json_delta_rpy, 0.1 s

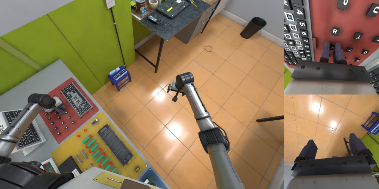R 565 -139 58, 0 0 -100, 0 100 0, 94. L 253 612 21, 0 0 -100, -86 51 0, 15. Camera 214 14 772, 35 9 -93, 26 -97 0

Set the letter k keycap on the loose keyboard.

{"left": {"position": {"x": 0.0, "y": 0.0, "z": 2.5}, "grip": 0.11}}
